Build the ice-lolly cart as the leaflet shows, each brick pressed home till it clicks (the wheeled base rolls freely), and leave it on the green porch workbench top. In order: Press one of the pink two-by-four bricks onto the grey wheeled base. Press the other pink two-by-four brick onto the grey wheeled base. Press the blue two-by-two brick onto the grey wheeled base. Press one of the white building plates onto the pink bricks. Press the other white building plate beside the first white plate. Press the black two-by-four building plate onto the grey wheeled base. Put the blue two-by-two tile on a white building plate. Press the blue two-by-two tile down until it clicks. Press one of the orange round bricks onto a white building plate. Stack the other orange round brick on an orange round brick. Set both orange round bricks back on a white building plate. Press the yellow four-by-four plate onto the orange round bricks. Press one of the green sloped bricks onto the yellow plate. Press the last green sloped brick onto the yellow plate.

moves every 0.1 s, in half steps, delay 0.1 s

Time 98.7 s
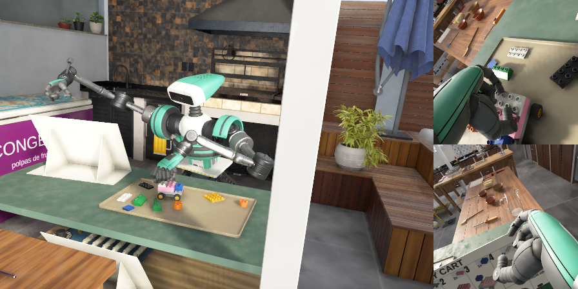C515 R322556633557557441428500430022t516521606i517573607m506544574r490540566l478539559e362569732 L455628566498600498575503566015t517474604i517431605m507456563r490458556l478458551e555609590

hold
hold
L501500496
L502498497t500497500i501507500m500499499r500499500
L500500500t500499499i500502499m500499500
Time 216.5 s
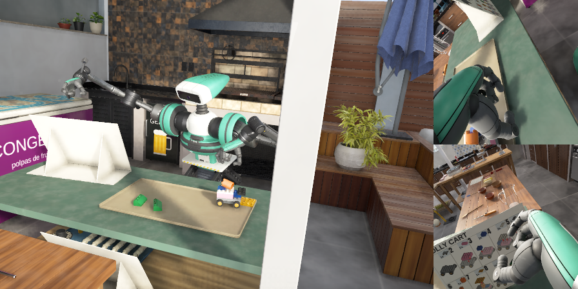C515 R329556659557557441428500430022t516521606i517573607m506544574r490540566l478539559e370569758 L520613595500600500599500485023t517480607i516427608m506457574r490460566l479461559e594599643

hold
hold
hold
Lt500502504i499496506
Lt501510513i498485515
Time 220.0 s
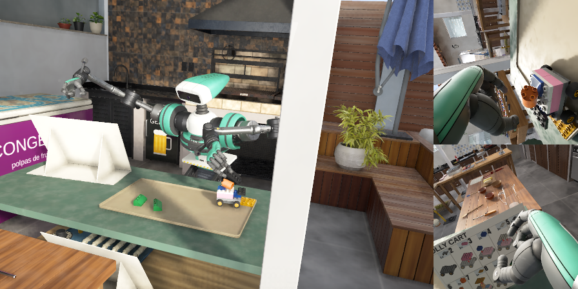C515 R329556658557557441428500430022t516521606i517573607m506544574r490540566l478539559e370569758 L518609562574557464544500590028t515483624i515423625m506457574r490460566l478461560e574573625

L500530500499510502500
L500540500499508502500
L500540500
L500534500500502500500
L500524500
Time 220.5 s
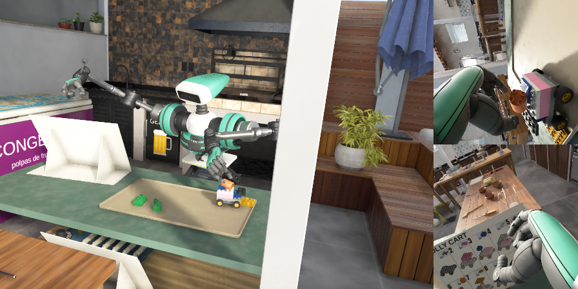C515 R329556658557557441428500430022t516521606i517573607m506544574r490540566l478539559e370569758 L518617561571558460548501588028t515483624i515423625m506457574r490460566l478461560e576576625

L500514500
hold
hold
Lt500497500i500503500
Lt500495500i500505500
Lt500495500
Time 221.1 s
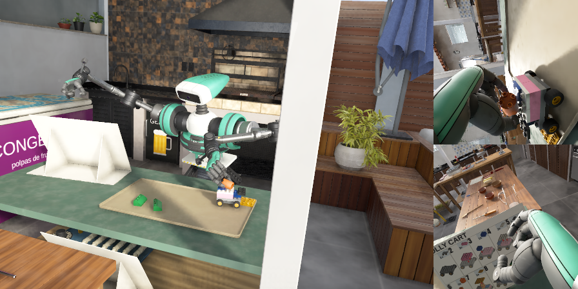C515 R329556658557557441428500430022t516521606i517573607m506544574r490540566l478539559e370569758 L517620561571558460549501587027t515482624i515424625m506457574r490460566l478461560e576576625

Lt500496500i500505500
Lt500496500i500505500
Li500505500
Lt500497500i500505500
Lt500496500i500505500
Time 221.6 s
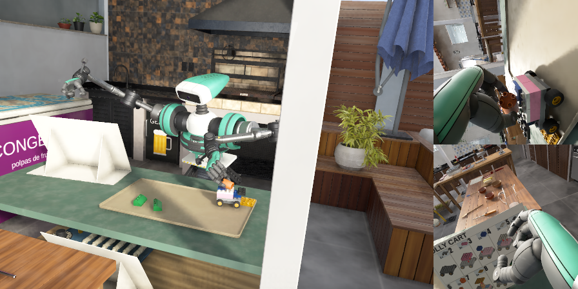C515 R329556658557557441428500430022t516521606i517573607m506544574r490540566l478539559e370569758 L517619561571558460549501587017t515477624i515431626m506457574r490460566l478461560e576576625

Lt500498499i500503499
Lt501491498i501509497m500500498r500500498l501500498
Lt501485496i502515495m500500497r500500497l501500497
Lt501483496i502515496
Li502515496m500500497r500500497l501500497
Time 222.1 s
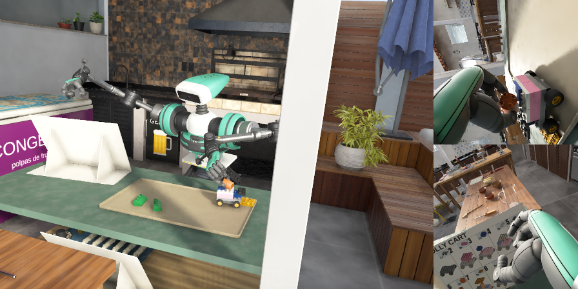C515 R329556658557557441428500430022t516521606i517573607m506544574r490540566l478539559e370569758 L517619561571558460549501587015t515475624i516434625m506457572r490460564l479461558e576576625

Lm500500497r500500497
Lt502484496m500500497l501500498
Lm500500497r500500497l500500498
hold
Lm500500497r500499497l500500498
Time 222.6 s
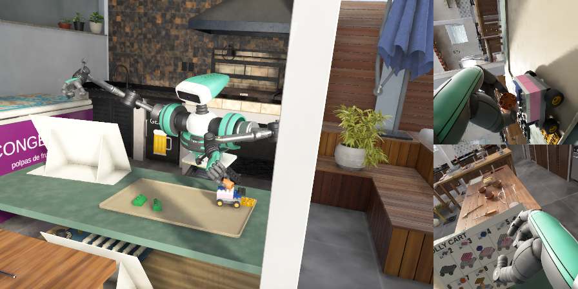C515 R329556658557557441428500430022t516521606i517573607m506544574r490540566l478539559e370569758 L517619561571558460549501587015t515475624i516434625m506456567r490460559l479461554e576576625

hold
Lm500500497r500499498l500499498
L499490502
L499476502
L502466501503502507500m500499498r499499499l500499499
L506462499510506517500
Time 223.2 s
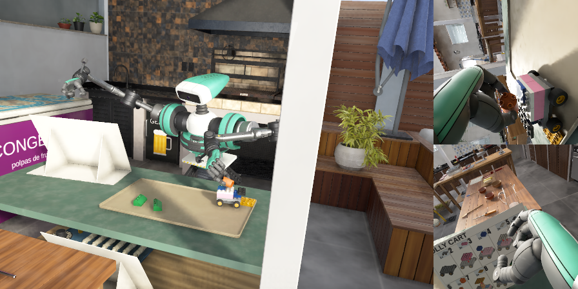C515 R329556658557557441428500430022t516521606i517573607m506544574r490540566l478539559e370569758 L517616561570559460549501587015t515475624i516434625m506456564r490459557l479460552e577576626

L511466498516512529500
L512476497521516540500m500499500r500498499l500499499
L515488496526518543500
L514492495528518543500
L514492495530518541500
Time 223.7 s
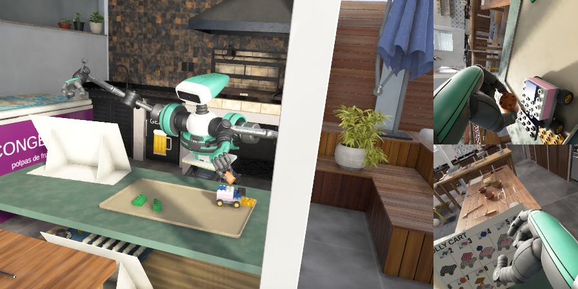C515 R329556658557557441428500430022t516521606i517573607m506544574r490540566l478539559e370569758 L519612561543584467559502580015t515475624i516434625m506455563r490457556l478458550e588585634

L514494495531518542500
L514496495531518542500
L515496493534518542500
L513498492536516539500
L513498492538516537500
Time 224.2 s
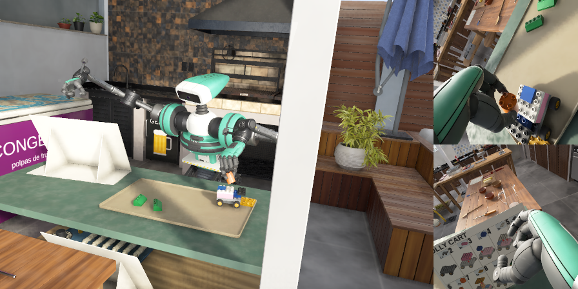C515 R329556658557557441428500430022t516521606i517573607m506544574r490540566l478539559e370569758 L521612560506599490570503571015t515475624i516434625m506455563r490457556l478458550e591591638

L511500491538518537500
L511500491538518537500
L511504491539518535500
L510508493541518532500
L509514494533514526500
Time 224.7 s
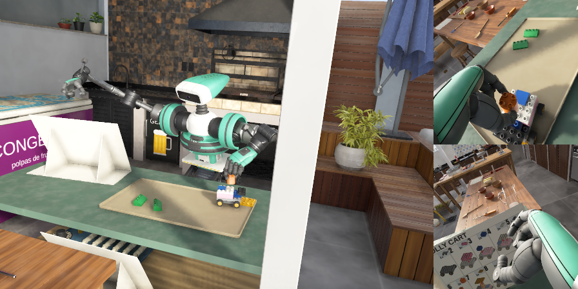C515 R329556658557557441428500430022t516521606i517573607m506544574r490540566l478539559e370569758 L523613559478594524580503561015t515475624i516434625m506455563r490457556l478458550e588586635

L505520496518506516500
L503518500
L500508500502500501500
L499502502
hold
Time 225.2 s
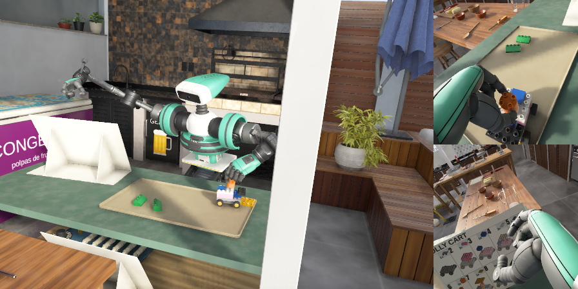C515 R329556658557557441428500430022t516521606i517573607m506544574r490540566l478539559e370569758 L523615559472590533581504558015t515475624i516434625m506455563r490457556l478458550e586585633

hold
hold
L500500500500502500500
L500502497500506500500
L497506498500506500500
L497508498500504500500
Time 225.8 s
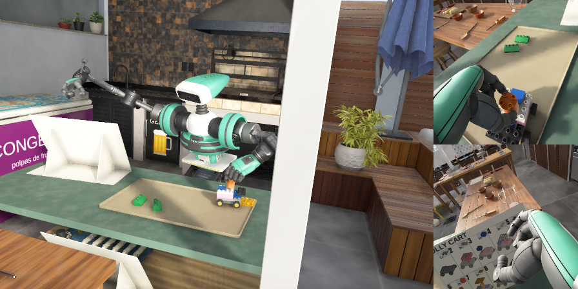C515 R329556658557557441428500430022t516521606i517573607m506544574r490540566l478539559e370569758 L523616559473590534583504556015t515475624i516434625m506455563r490457556l478458550e585584632

L497508500
L500506500
L499506502
L500506500
hold
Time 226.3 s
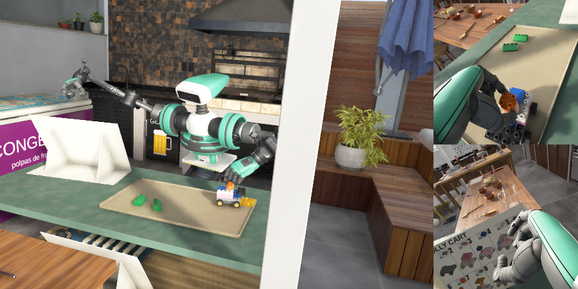C515 R329556658557557441428500430022t516521606i517573607m506544574r490540566l478539559e370569758 L522618559473590534583504556015t515475624i516434625m506455563r490457556l478458550e585584632

hold
hold
hold
L500504500t502475492i504524491r500500501l500500501
L500510500t503466487i505532486
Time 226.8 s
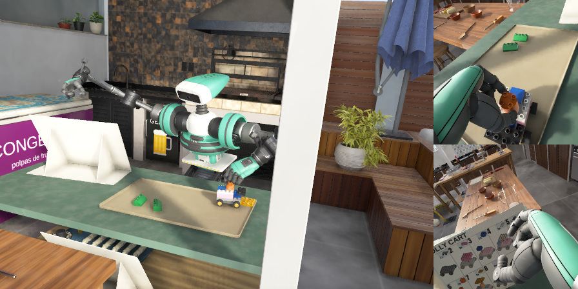C515 R329556658557557441428500430022t516521606i517573607m506544574r490540566l478539559e370569758 L522618559473590534583504556015t516475624i516434625m506455563r490457556l478458551e585584632

L500516500i505533485
L502520501t503466486i504534484r500500499
L502520501
L501518498
L501520498
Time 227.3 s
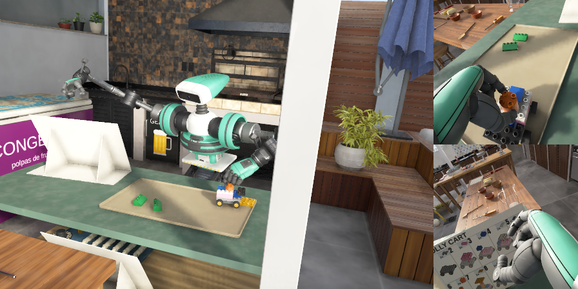C515 R329556659557557441428500430022t516521606i517573607m506544574r490540566l478539559e370569758 L522619559473590534583504555014t516474624i516434625m506455563r490457556l478458551e585584632

L503522500
L503520500
L503522500
hold
L501524498
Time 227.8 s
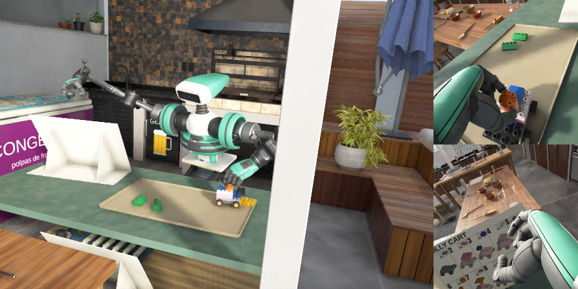C515 R329556659557557441428500430022t516521606i517573607m506544574r490540566l478539559e370569758 L522620559473590534583504555014t516473623i516434625m506455563r490457556l478458551e585584632

L504524498503500500500
L504524498
hold
hold
hold
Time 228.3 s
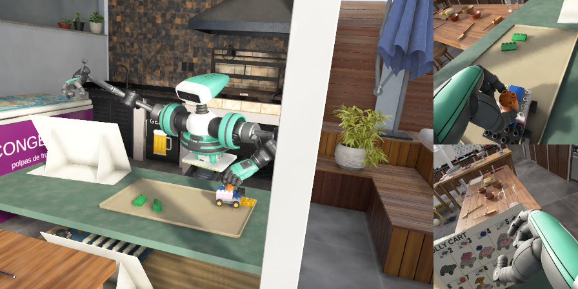C515 R329556659557557441428500430022t516521606i517573607m506544574r490540566l478539559e370569758 L522620559473590534584505554014t516473623i516434625m506455563r490457556l478458551e585584631

L503522500t503470489i505531487
L503516500t502473491i504528489l501500499
L503512500t502476493i504525491
L504512498t502478493i504523492
L503510500t502479494i503522493
L502506501t501480494
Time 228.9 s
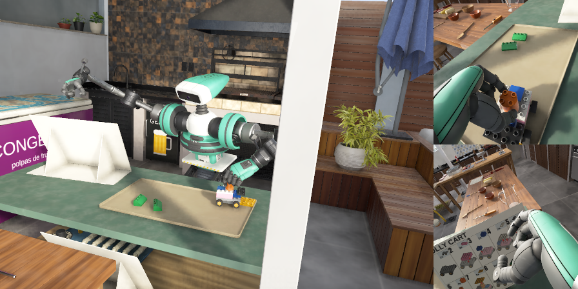C515 R329556659557557441428500430022t516521606i517573607m506544574r490540566l478539559e370569758 L522620559473590535584504555014t516474623i517434625m506455563r490457555l478458550e585584631

Li502521493
Lt502481495i502521493
L500506500
L497506500i502520493
L492506501t502481495
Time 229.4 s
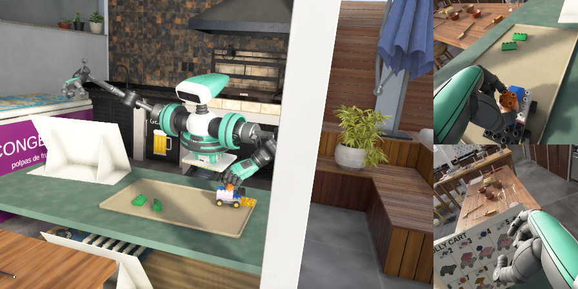C515 R329556659557557441428500430022t516521606i517573607m506544574r490540566l478539559e370569758 L522620559473590535584504555015t516474624i516433625m506455563r490457555l478458550e585584632

L484506501i502520494
L476506502i502519494
L468506504
L460506504
L450506504
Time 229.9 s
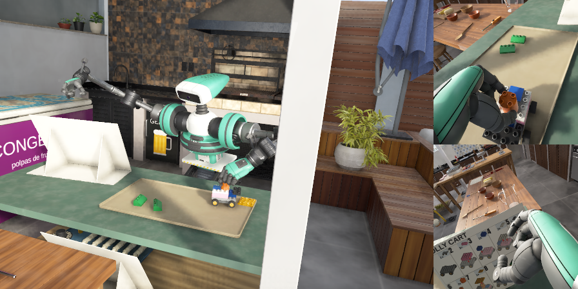C515 R329556659557557441428500430022t516521606i517573607m506544574r490540566l478539559e370569758 L516620560473590535584504555015t515474624i515434625m506455563r490457555l478458550e584583630

L445506505
L439506506
L437506506
L434506506
L435506508
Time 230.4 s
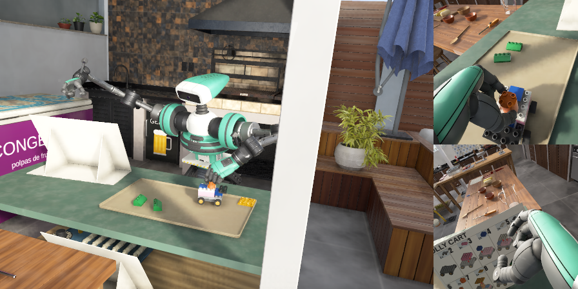C515 R329556659557557441428500430022t516521606i517573607m506544574r490540566l478539559e370569758 L501620561474590535584504555015t515474624i515434625m506455563r490457555l478458550e579578627

L438506507
L444506506
L449506505
L455506504
L460506504
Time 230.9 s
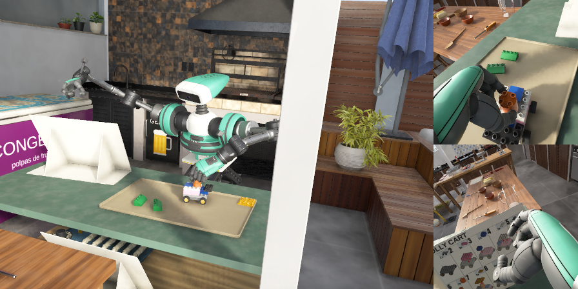C515 R329556659557557441428500430022t516521606i517573607m506544574r490540566l478539559e370569758 L487620562473590535584504555015t515474624i515434625m506455563r490457555l478458550e573575623

L468506504
L475506504
L480504503
L486506502
L492506501t504481495
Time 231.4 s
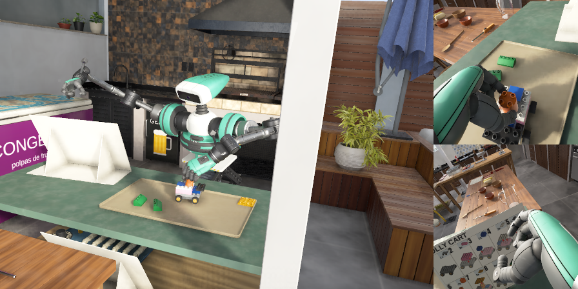C515 R329556658557557441428500430022t516521606i517573607m506544574r490540566l478539559e370569758 L481620563473590534584504555015t515474624i515434625m506455563r490457555l478458550e569573621

L496504502
hold
hold
L500500500500500500500
hold
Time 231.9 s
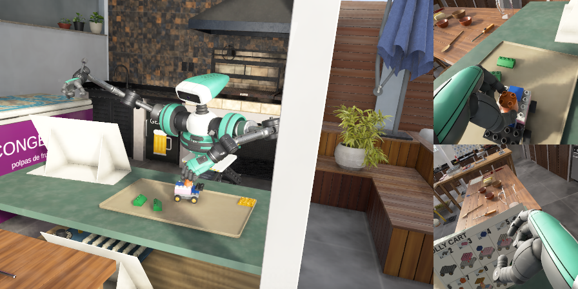C515 R329556658557557441428500430022t516521606i517573607m506544574r490540566l478539559e370569758 L480620563473590534584504555015t516474624i515434625m506455563r490457555l478458550e569573621

Lt502486496i502514496
L500500503501498498500t500495499i501505499
Lt499500500i500499500
Lt499501500i500499500
L500502500t499502500i500498500
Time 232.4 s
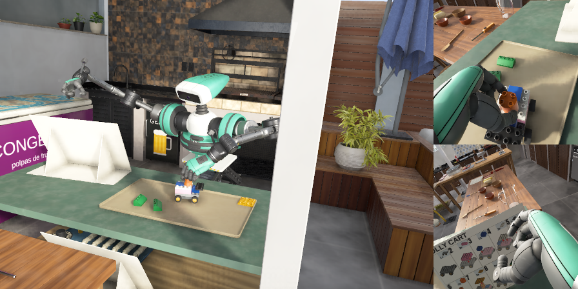C515 R329556658557557441428500430022t516521606i517573607m506544574r490540566l478539559e370569758 L480620563474590535583503555017t516475624i515431625m506455563r490457555l478458550e569573621

Lt500503500i500498500
Lt500506500i500494500m500501502r500501502l500501501
Lt500507500i500492500m500501505l501503503
L500498500m500500506r500501505l500501504
Lm500500506r500501503l500501503
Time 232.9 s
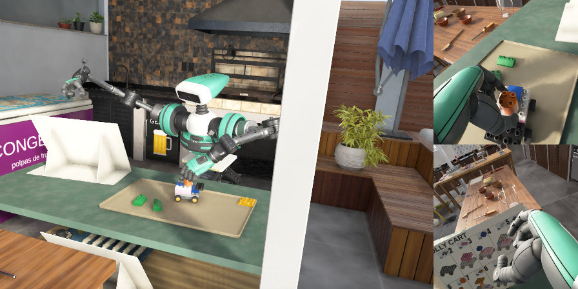C515 R329556658557557441428500430022t516521606i517573607m506544574r490540566l478539559e370569758 L480620563474590535583503555028t515482624i515424625m506456567r490458558l479460553e569573621

Lm500500506r500502507l500500506
Lm500501505r500501505
L500498500r500501505
L500486500
L500470500m500500501
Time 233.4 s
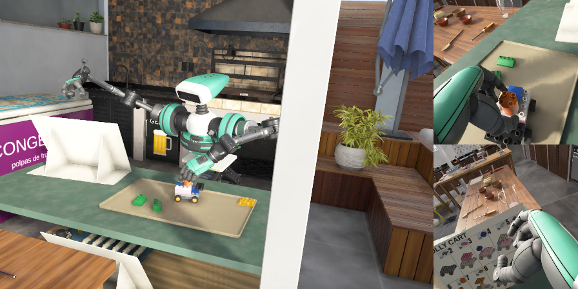C515 R329556658557557441428500430022t516521606i517573607m506544574r490540566l478539559e370569758 L480619563474590535583503555029t515484624i515423625m506456574r490460565l478460559e569572621

L500454503495500496500
L500446503489502492500
L496444505477502481500l501500501
L495452506470502473500
L496470505476502478500
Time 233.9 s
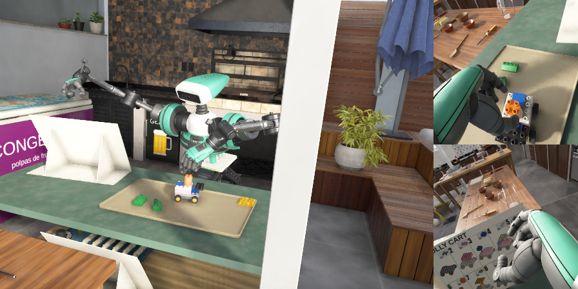C515 R329556658557557441428500430022t516521606i517573607m506544574r490540566l478539559e370569758 L480607563485596522584501554029t515484624i515423625m506456574r490460566l479461560e568565624

L499488502
hold
hold
hold
Lt499501500i500499500
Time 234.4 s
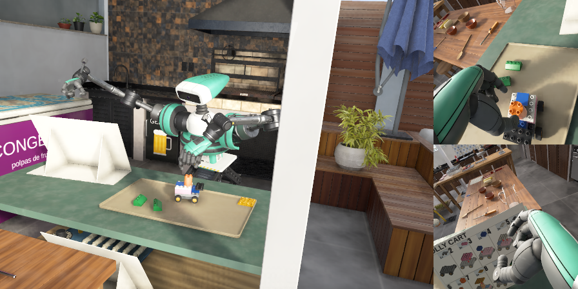C515 R329556658557557441428500430022t516521606i517573607m506544574r490540566l478539559e370569758 L480606563489598518584500554029t515484624i515423625m506456574r490460566l479460560e567563624

Lt499507501i500492501
Lt499517502i500482501
Lt500524500i500477499
Lt501521498i501480497
Lt501513497
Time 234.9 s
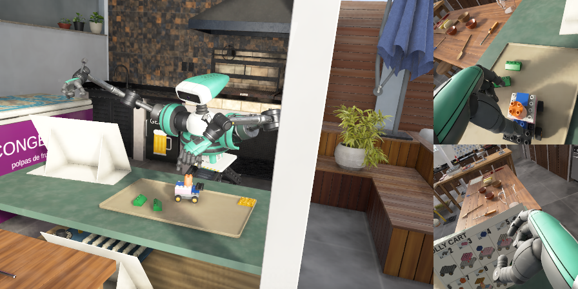C515 R329556658557557441428500430022t516521606i517573607m506544574r490540566l478539559e370569758 L480606563489598518584500554064t515507625i515399625m506456574r490460566l479460560e567563624

hold
hold
hold
L522500501498500499500t500495501i500511502
L543498502497502498500t500489502i500517500
L569498503495502496500t500488501i500517496
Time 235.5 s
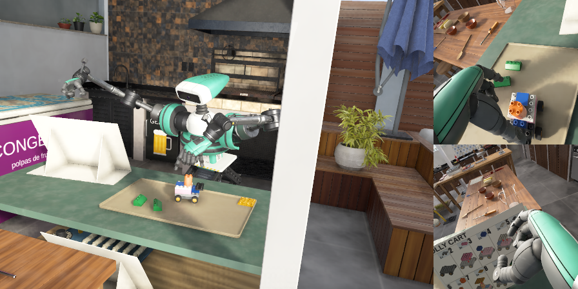C515 R329556658557557441428500430022t516521606i517573607m506544574r490540566l478539559e370569758 L483606563490598517584500554066t515510624i515400625m506456574r490460566l479460560e570565625

L584498504494504495500t500489499i500513489
L603500505492504494500t500490494i501511484
L615498504492504494500t500489488i501510488
L627498505490504493500t500488484i501510493
L630498505490506493500t501490487i500503498
